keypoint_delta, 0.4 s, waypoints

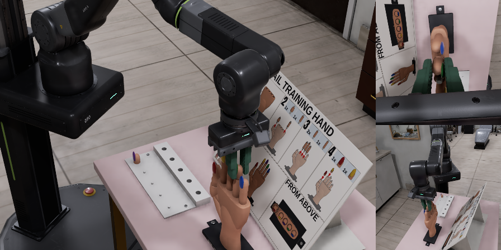R 104 780 900, 4 100 2, -88 5 -47, 17. Camera 1018, 0 60 80, 100 0 0

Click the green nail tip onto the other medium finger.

R501514500483501492513499508
